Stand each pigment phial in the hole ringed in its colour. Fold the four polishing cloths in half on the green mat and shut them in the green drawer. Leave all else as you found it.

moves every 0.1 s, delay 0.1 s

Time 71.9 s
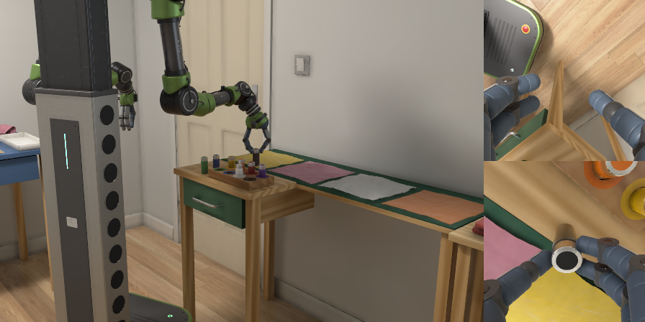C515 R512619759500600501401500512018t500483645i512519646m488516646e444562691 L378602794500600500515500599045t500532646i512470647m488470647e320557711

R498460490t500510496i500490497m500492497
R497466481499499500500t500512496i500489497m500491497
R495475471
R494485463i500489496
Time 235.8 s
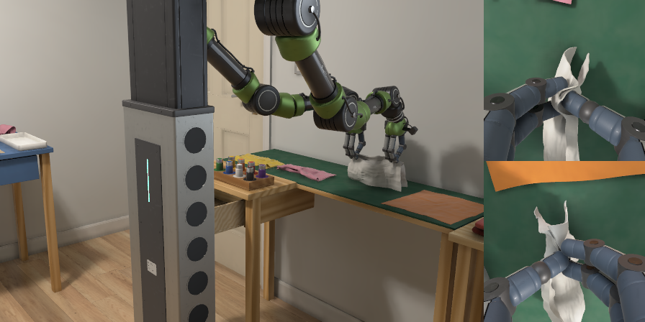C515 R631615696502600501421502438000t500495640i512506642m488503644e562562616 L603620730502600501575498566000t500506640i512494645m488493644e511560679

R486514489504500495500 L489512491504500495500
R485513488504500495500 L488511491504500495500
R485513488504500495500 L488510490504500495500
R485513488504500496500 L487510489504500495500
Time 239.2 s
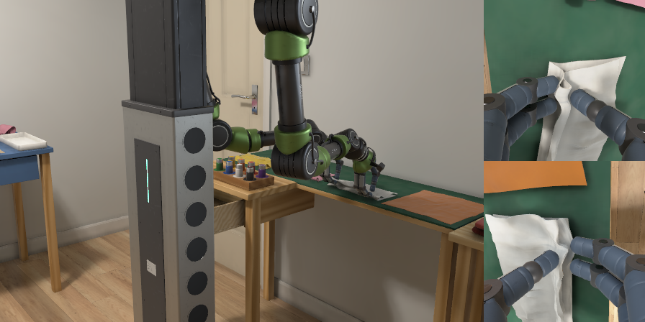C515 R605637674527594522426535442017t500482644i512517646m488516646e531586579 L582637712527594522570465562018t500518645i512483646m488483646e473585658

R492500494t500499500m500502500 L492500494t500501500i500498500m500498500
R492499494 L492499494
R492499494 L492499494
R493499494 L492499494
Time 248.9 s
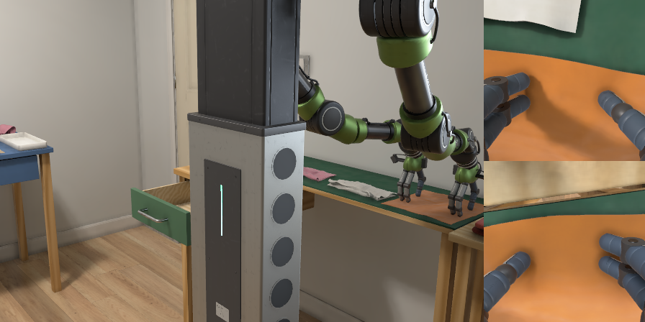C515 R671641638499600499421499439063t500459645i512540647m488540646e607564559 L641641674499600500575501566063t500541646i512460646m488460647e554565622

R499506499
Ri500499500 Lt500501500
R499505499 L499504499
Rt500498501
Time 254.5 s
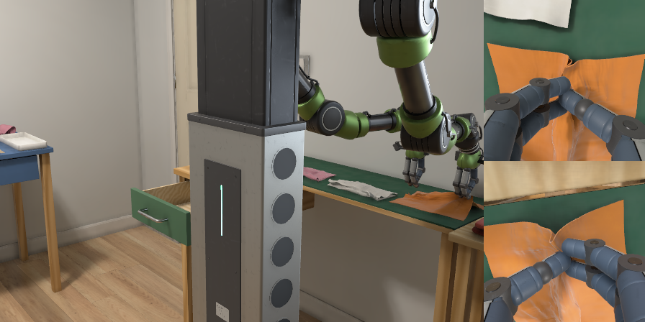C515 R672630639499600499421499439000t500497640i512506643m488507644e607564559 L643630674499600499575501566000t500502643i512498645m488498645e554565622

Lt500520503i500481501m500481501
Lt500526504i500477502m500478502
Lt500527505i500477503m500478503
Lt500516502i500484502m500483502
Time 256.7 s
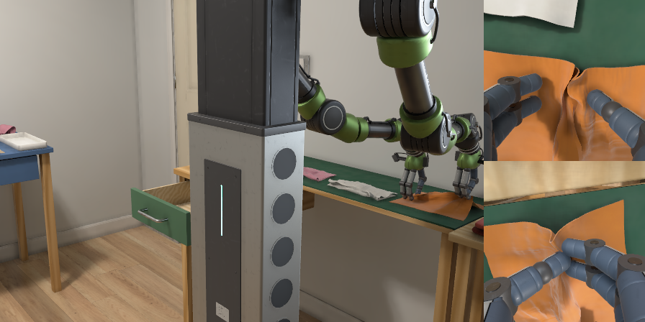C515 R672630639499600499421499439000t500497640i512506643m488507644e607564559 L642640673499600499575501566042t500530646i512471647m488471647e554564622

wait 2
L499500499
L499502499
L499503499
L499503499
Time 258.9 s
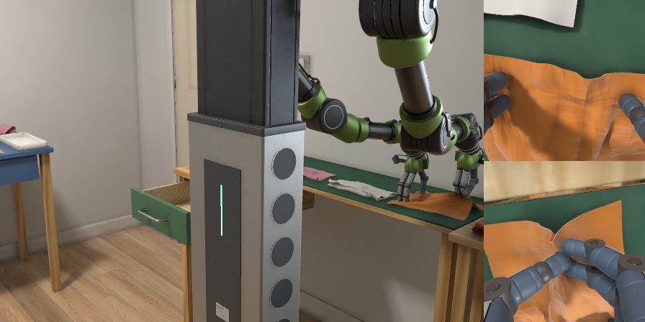C515 R672630639499600499421499439000t500497640i512506643m488507644e607564559 L642641673499600499575501566108t500564643i512439645m488439645e555564622

Lt500481503i500516503m500513502
Lt500464503i500530503m500523502
Lt500454498i500537501m500532500
Lt500463496i500530499m500527499
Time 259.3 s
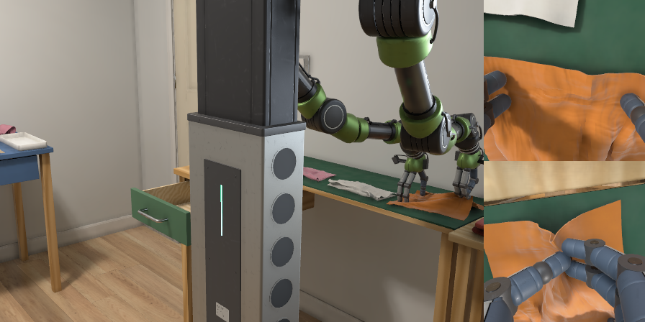C515 R672630639499600499421499439000t500497640i512506643m488507644e607564559 L642641673499600499575501566094t500556645i512444646m488446646e555564622

Lt500475495i500523497m500522497
Li500521497m500517497
Lt500498501i500516499m500510499
Lt500502502i500510500m500504501
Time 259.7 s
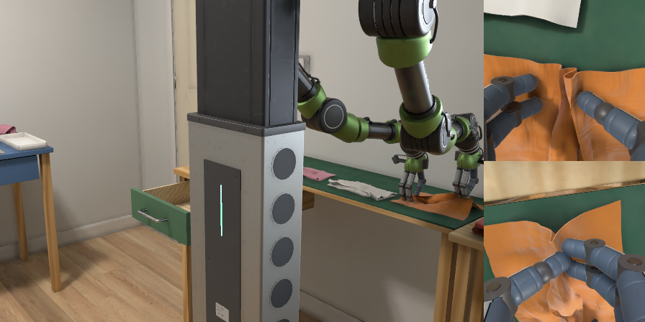C515 R672630639499600499421499439000t500497640i512506643m488507644e607564559 L642641673498600499575502566030t500519641i512469645m488475644e555564623

Lt500504503i500507501m500499502
Li500506500
L499499500500500500500t500503502i500505500
L500498500500500499500t500506502i500501501m500495501
L500495500t500508502i500499501m500494501
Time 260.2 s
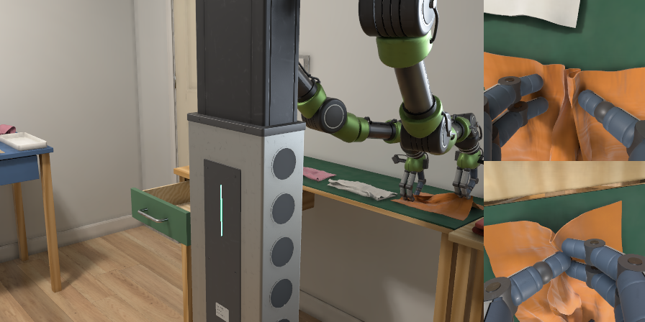C515 R672630639499600499421499439000t500497640i512506643m488507644e607564559 L642641673498600499575502566029t500522644i512473646m488478646e555563623

L500491500t500518502i500487501m500484501
L499488499501501498500t500507501i500497500m500495501
L499488499504501495500t500511500i500490500m500489500
L498491499506501493500t500514500i500486500m500486500
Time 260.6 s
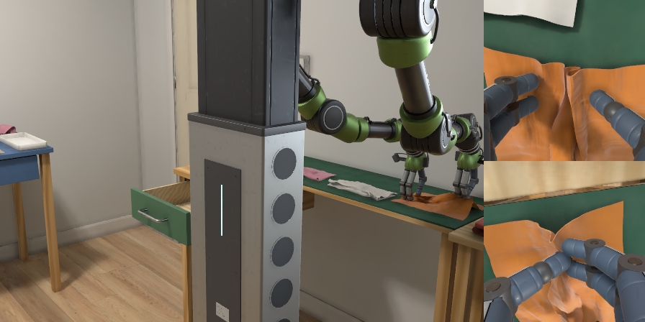C515 R672630640499600499421499439000t500497640i512506643m488507644e607564559 L642639673499600499575501566050t500534646i512467647m488467647e554565622

Lt500520500i500480500m500480500
L499498500503500496500
L499503500
L499507501t500503499
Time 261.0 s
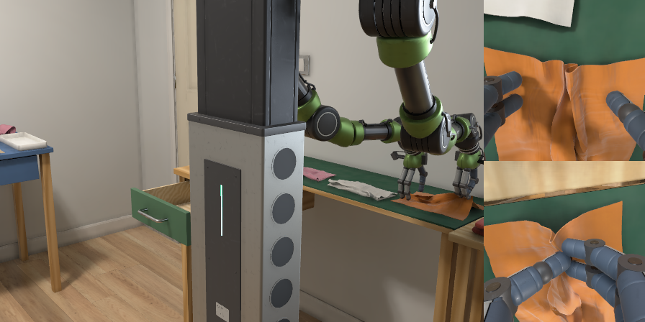C515 R672630639499600499421499439000t500497640i512506643m488507644e607564559 L642637673505600504576493565083t500551646i512451647m488451647e550569620

L498508500
L498506500
hold
L499501499
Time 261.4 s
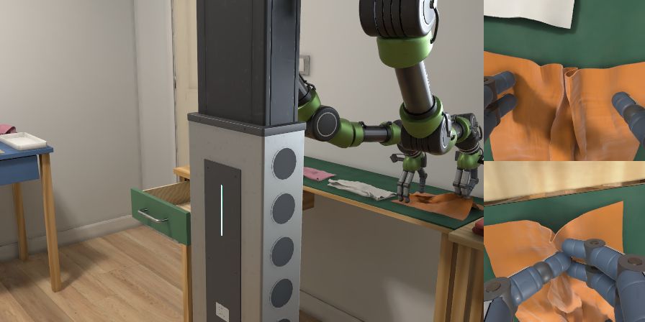C515 R672630640499600499421499439000t500497640i512506643m488507644e607564559 L642640674506600504575493565089t500554645i512447647m488448647e550569620

hold
Lm500499499
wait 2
Li500499499
L498500499
hold
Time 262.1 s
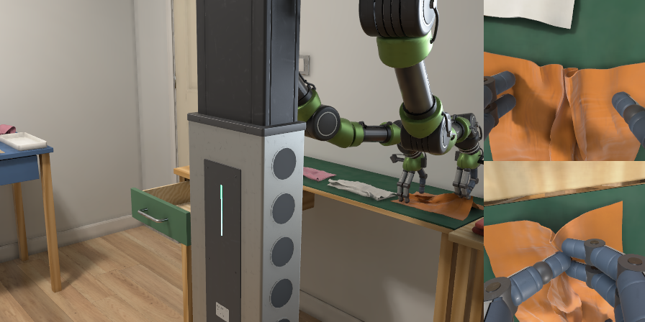C515 R672630639499600499421499439000t500497640i512506643m488507644e607564559 L642640673506600504575493565090t500554645i512447646m488447646e550568620

L498500499i500499500
L498500499
L497501498m500500501
L495501496
L493501494
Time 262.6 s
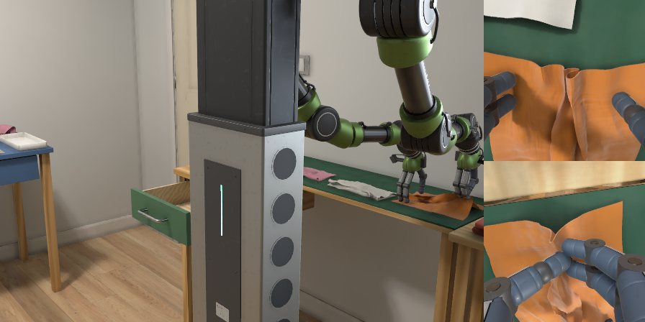C515 R672630639499600499421499439000t500497640i512506643m488507644e607564559 L642640673506600504575493565089t500554645i512448646m488448646e550569620

L492502493i500498500
L491502492i500498501m500496500
L490502491m500493500
L490502490m500492500
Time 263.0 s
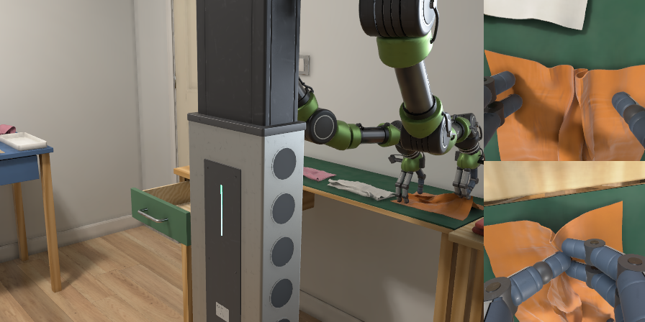C515 R672630639499600499421499439000t500497640i512506643m488507644e607564559 L640640672506600504575493565087t500554645i512448647m488452647e548570618

L489503490m500492499
L491503492i500495500m500492499
L492503493500500501500i500494499m500492499
L495505495497500503500i500492499
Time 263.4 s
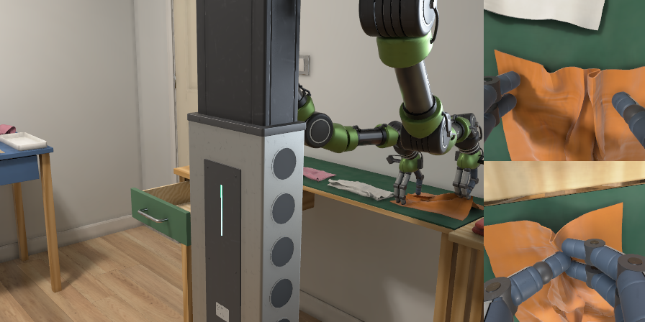C515 R672630639499600499421499439000t500497640i512506643m488507644e607564559 L638640669506600504575493565088t500554645i512452647m488446647e545573616

L497505496495499506500i500490499
L499502497493499508500i500489499
L500499498494500508500i500490499m500499499
L500498498495500505500i500492499m500501500
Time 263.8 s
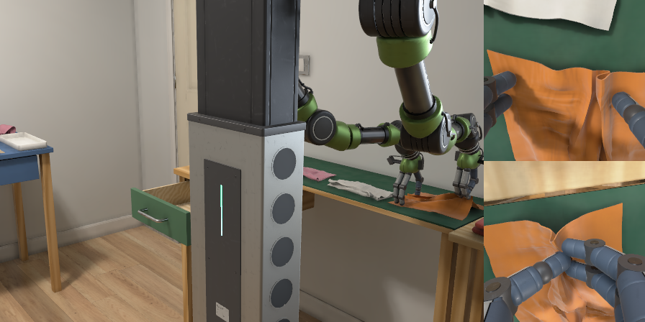C515 R672630639499600499421499439000t500497640i512506643m488507644e607564559 L637641668499600499575501566093t500554645i512446646m488443646e547571618

L500499499i500500501m500504500
L501501500i500504501
L502501501i500505501
L504501503t500500501i500504500
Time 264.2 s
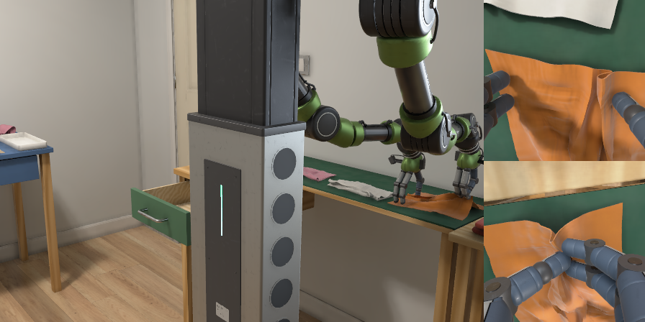C515 R672630639499600499421499439000t500497640i512506643m488507644e607564559 L637640668496600496575506566092t500554645i512444647m488446646e550569619

L506501505
L508501506
L508501506t500504500i500501500
L508501506
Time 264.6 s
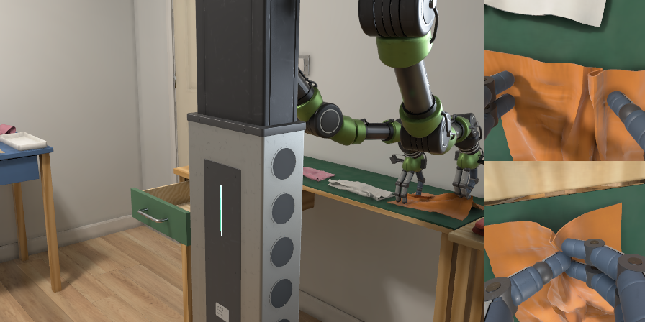C515 R672630639499600499421499439000t500497640i512506643m488507644e607564559 L639640670496600496575505566086t500549646i512446647m488446646e552567621

L507501506t500507499
L506501506t500508499
L505501505t500508499
Lt500507499
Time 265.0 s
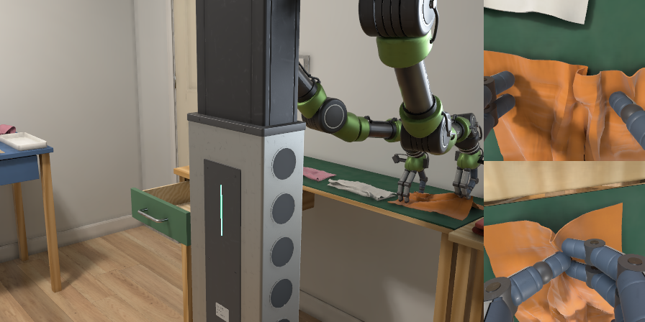C515 R672630639499600499421499439000t500497640i512506643m488507644e607564559 L642640672496600496575505566089t500552646i512447647m488446646e555563623

Lt500507499
hold
hold
Lt500504500
L499497499500500500500
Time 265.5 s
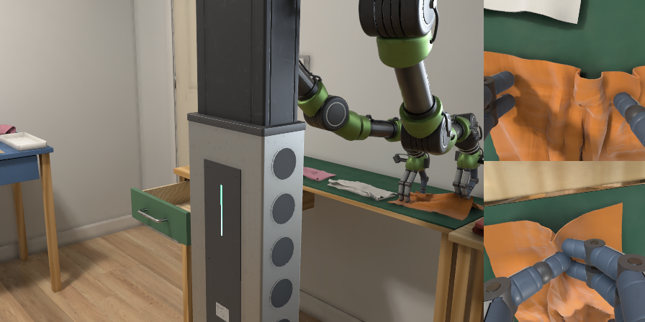C515 R672630639499600499421499439000t500497640i512506643m488507644e607564559 L642641672496600496575505566092t500556645i512447647m488446646e557562623

L499494499t500503500
L500488501501500500500t500495500i500505500m500506500
L503481504503500498500
L503480505503500497500t500487500i500505500m500506500
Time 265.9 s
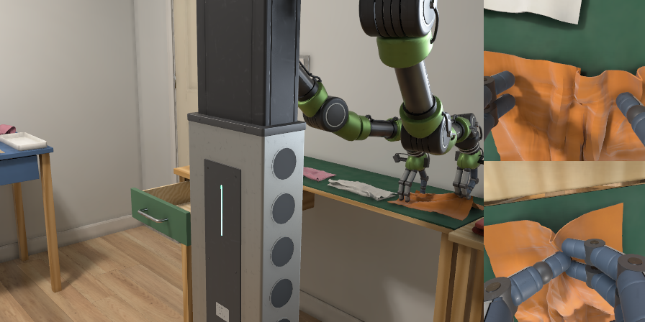C515 R672630640499600499421499439000t500497640i512506643m488507644e607564559 L642640672496600496575505566093t500558645i512447647m488447646e556563623

L502484503t500494500i500505500m500506500
Lt500494500i500505500m500506500
Lt500496500i500505500
Lt500490500i500505500m500506500
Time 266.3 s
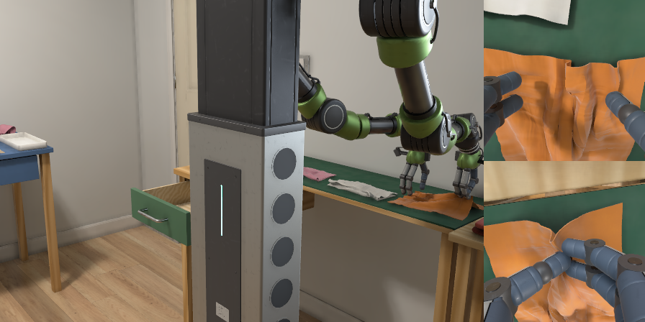C515 R672630639499600499421499439000t500497640i512506643m488507644e607564559 L643634674499600499575502566077t500548645i512454647m488455646e555564623

Lt500497500i500503500m500503500
Lt500490500i500510500m500511500
Lt500495500i500511500m500505500
Li500505500m500505500
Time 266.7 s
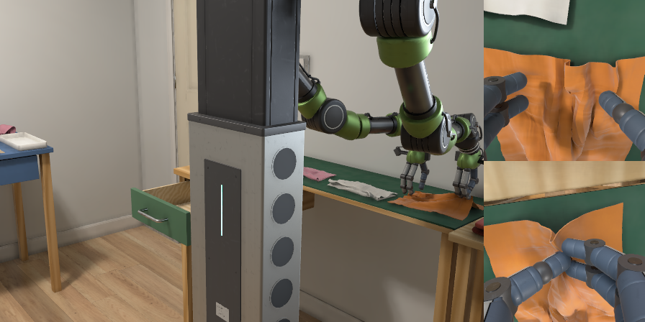C515 R672630640499600499421499439000t500497640i512506643m488507644e607564559 L643634674499600499575502566065t500541645i512459647m488460646e555564623

Lt500496500i500505500m500504500
Lt500490499i500506499m500508500
Lt500497500i500503500m500503500
Lt500491498i500508499m500507499
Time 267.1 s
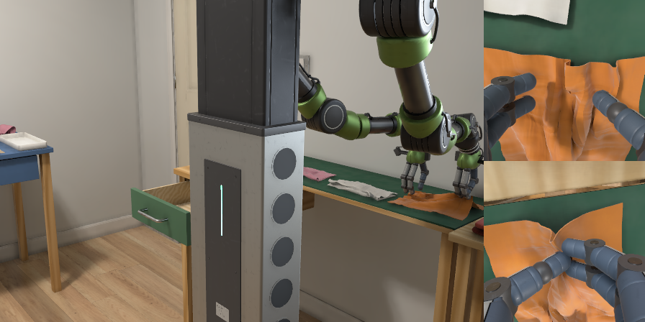C515 R672630639499600499421499439000t500497640i512506643m488507644e607564559 L643634674499600499575502566050t500534645i512467647m488467646e555564623

Lt500503500i500499500m500499500
L499502500
L499506499
L499510499t500502501
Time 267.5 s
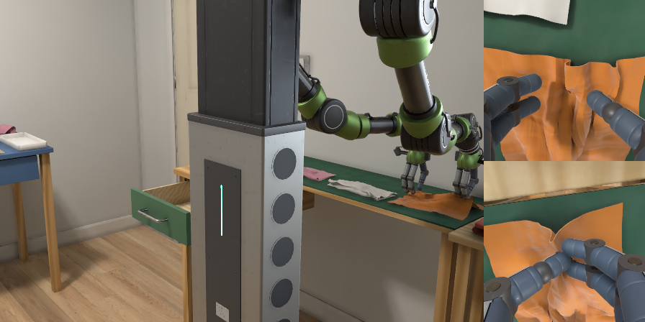C515 R672630639499600499421499439000t500497640i512506643m488507644e607564559 L643634674499600499575502566044t500531645i512470646m488470646e555564623

L499512499
L499512499
L499510500
L499506500
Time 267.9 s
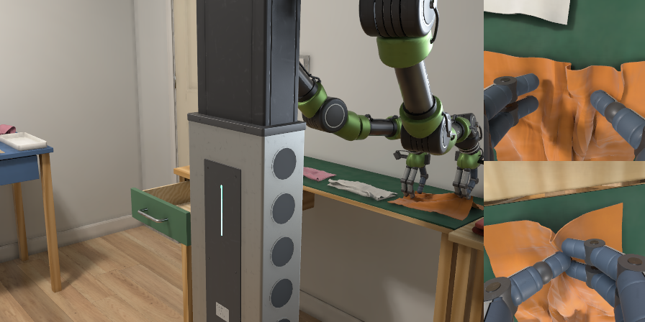C515 R672630639499600499421499439000t500497640i512506643m488507644e607564559 L643638674499600499575502566048t500533645i512469646m488468646e556563623

hold
L499500499
hold
hold
hold
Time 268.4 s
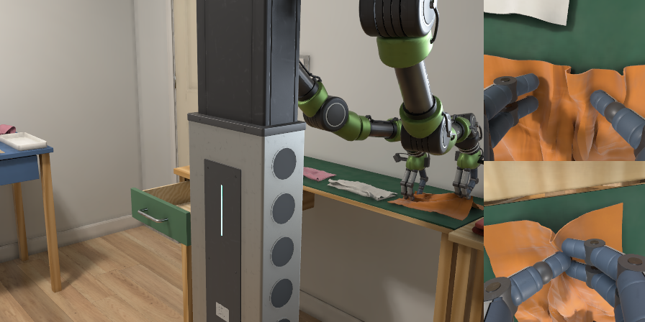C515 R672630639499600499421499439000t500497640i512506643m488507644e607564559 L643640674499600499575502566048t500533646i512469646m488468646e556562623

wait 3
L499500499
L499501499
L499503499
L499504499
L499505499
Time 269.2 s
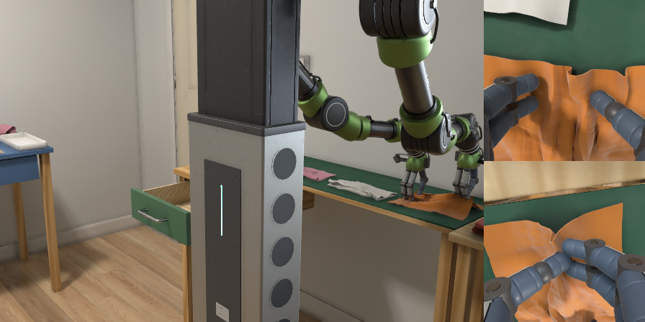C515 R672630639499600499421499439000t500497640i512506643m488507644e607564559 L644641674499600499575502566047t500533645i512469646m488468646e557562623

hold
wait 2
Lt500502501
Li500500501
Lt500503501
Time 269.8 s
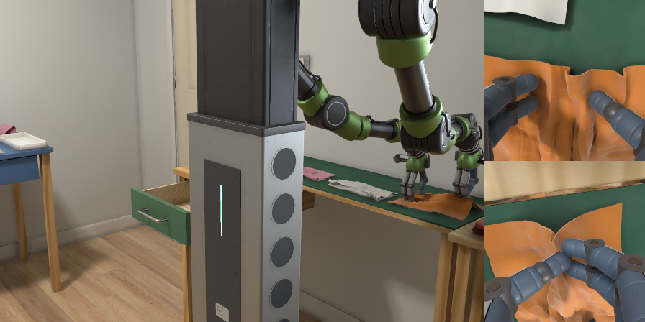C515 R672630639499600499421499439000t500497640i512506643m488507644e607564559 L644641674499600500575501566047t500532645i512468647m488468646e557562624

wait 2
Lt500496500i500505500m500505500
hold
L498504498t500495500
Li500501500m500504500
Lt500501500m500504500
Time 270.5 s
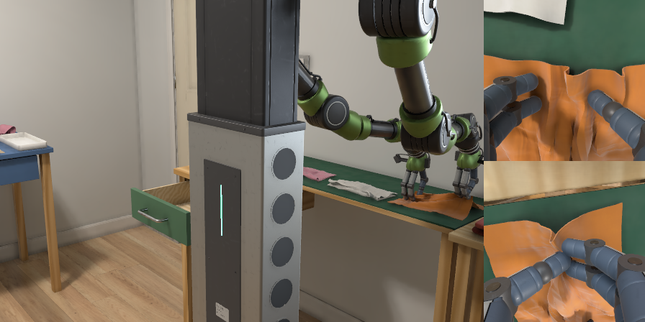C515 R672630639499600499421499439000t500497640i512506643m488507644e607564559 L644641674499600500575501566044t500531645i512468647m488472646e557561624

Lt500501500m500504500
L497503497i500501500m500504500
Lm500504500
L497504498m500504500
Lm500504500
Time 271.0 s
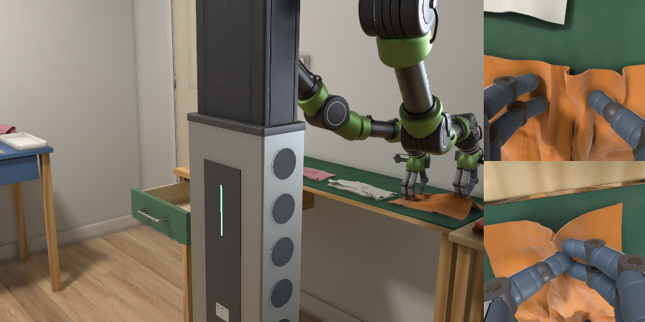C515 R672630639499600499421499439000t500497640i512506643m488507644e607564559 L644641674499600500575501566041t500531645i512468647m488477646e557562624

Lm500504500
Lm500504500
Lm500504500
L498504498m500504500
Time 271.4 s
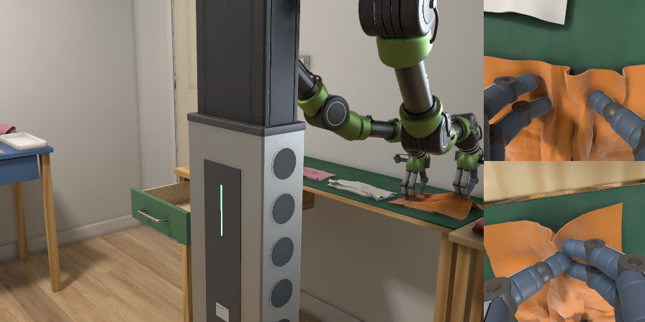C515 R672630639499600499421499439000t500497640i512506643m488507644e607564559 L644641674499600500575501566039t500531645i512468647m488481646e557562624

Lm500504500
Lm500504500
Lm500505500
Lm500505500
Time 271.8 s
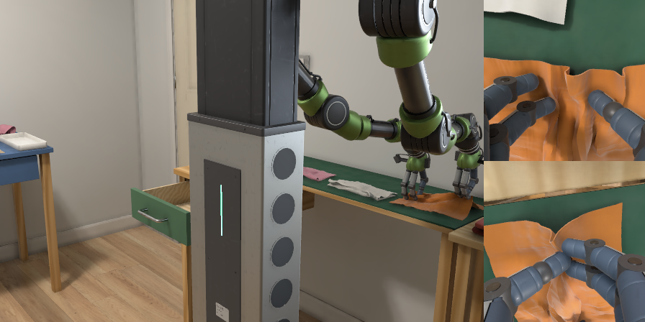C515 R672630639499600499421499439000t500497640i512506643m488507644e607564559 L644641674499600499575501566037t500531645i512468647m488486647e557562624

Lm500505500
Lt500494499i500504499m500505498
L498504498t500482495i500514497m500514494
Lt500470489i500523493m500522489
Lt500469487i500524492m500522489
Lt500478490i500522493m500517492
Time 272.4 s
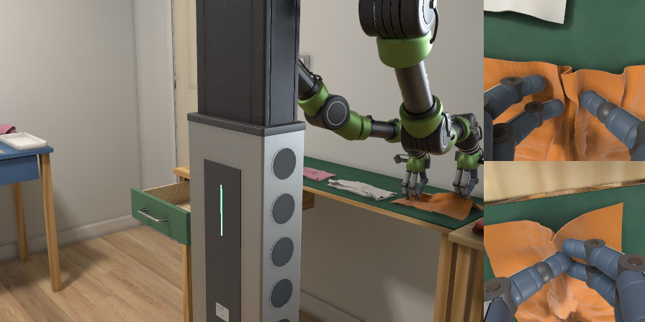C515 R672630639499600499421499439000t500497640i512506643m488507644e607564559 L644641674499600499575502566015t500518642i512476645m488496643e557561624

Lt500485494i500513497m500516494
Lt500485494i500507499m500517493
Lt500484493i500507498m500518492
Lt500482492i500508497m500520491
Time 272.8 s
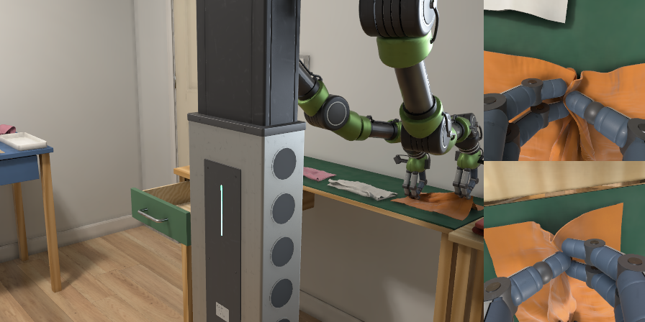C515 R672630639499600499421499439000t500497640i512506643m488507644e607564559 L644641674499600499575501566000t500510640i512494641m488499643e557562624

Lt500482491
Li500508497m500520490
Lt500481490i500509496m500521489
hold
R499498500 L498501499t500480490i500509496m500521489
R500497500 L498499499
R500494500 L498496499m500522489
